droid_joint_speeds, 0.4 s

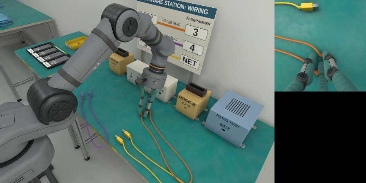R joints 20 -15 50 84 -25 79 -66, 536 -97 24, -35 -2 -94, -61 76 22, 18. Torso joints 700. Base. Camera 114 -475 611, 55 54 -64, 70 -71 0

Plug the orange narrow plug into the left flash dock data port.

[0.01, -0.05, -0.09, 0.22, 0.05, -0.21, 0.14, 0.86, -0.001, 0.000, 0.000, 0.000]
